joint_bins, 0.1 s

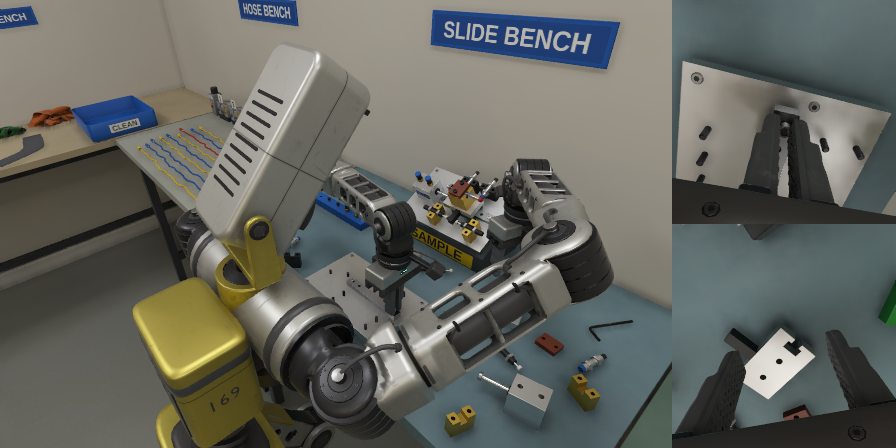R joints 115 21 -119 70 -61 82 -31, 540 -140 87, 0 0 -100, 95 -32 0, 62. L joints 94 10 -87 111 -85 92 -166, 308 -31 43, 0 0 -100, -100 -4 0, 8. Torso joints 324. Base. Camera -136 -461 659, 49 67 -55, 78 -62 -6

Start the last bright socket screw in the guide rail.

128 128 128 128 128 128 128 144 128 128 128 128 128 128 128 54 128 128 128 128
